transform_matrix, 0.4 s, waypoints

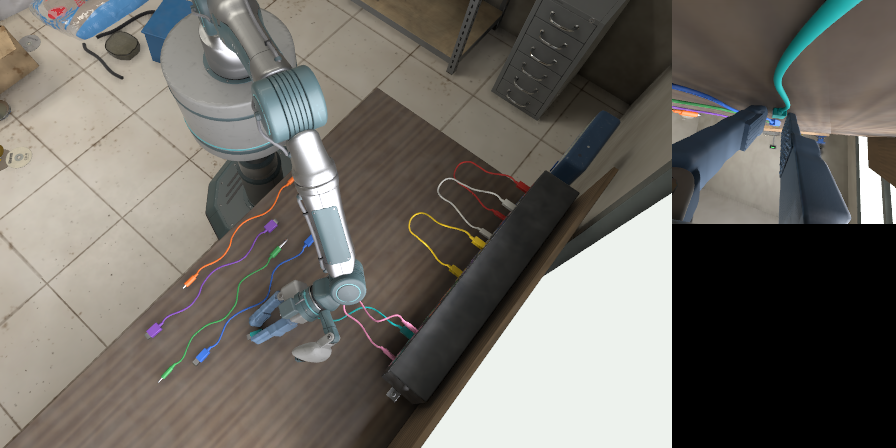R 438 -546 21, -49 -71 -51, 76 -64 16, 22. Base. Camera 658 -609 1067, -18 34 -92, 87 50 1
matrix: 0.435 0.755 -0.490 0.438 0.303 -0.635 -0.710 -0.546 -0.848 0.161 -0.505 0.021; gripper: 0.022
base: 0.000 0.000 0.000

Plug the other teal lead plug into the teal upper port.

matrix: 0.439 0.756 -0.486 0.439 0.308 -0.635 -0.709 -0.546 -0.844 0.162 -0.512 0.017; gripper: 0.000
